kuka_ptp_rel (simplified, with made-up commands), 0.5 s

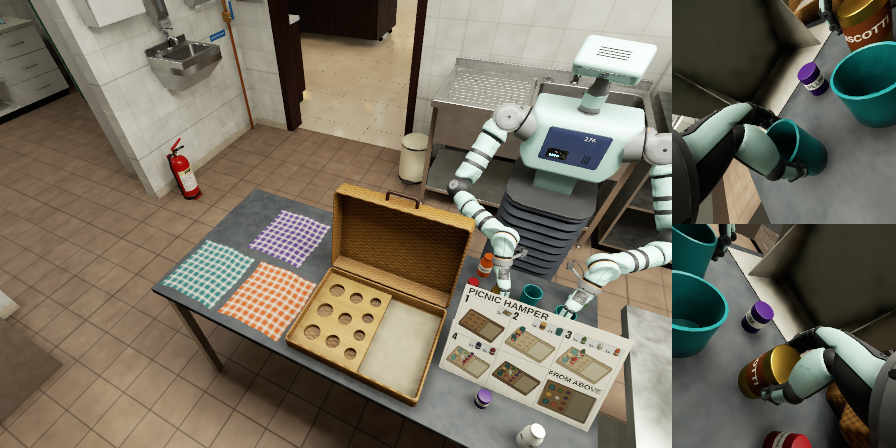R joints 38 24 -48 86 41 -72 57, 510 -60 865, 0 0 -100, 94 34 0, 48, tips 12 10 105, 19 70 105, 4 70 105. L joints 29 33 -42 95 41 -72 56, 491 145 860, 0 0 -100, -97 25 0, 50, tips 12 -8 105, 18 -70 106, 3 -72 105. Torso joints 348. Base. Camera 1397 -159 1944, -60 -38 -70, -50 87 -5

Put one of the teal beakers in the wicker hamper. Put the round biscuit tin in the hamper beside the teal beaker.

R: PTP_REL {A1 1.43, A2 1.30, A3 2.43, A4 5.60, A5 4.68, A6 -7.67, A7 2.33}
R: GRIP(33.6)
L: PTP_REL {A1 1.12, A2 1.25, A3 1.68, A4 4.30, A5 3.86, A6 -5.73, A7 1.99}
L: GRIP(35.5)
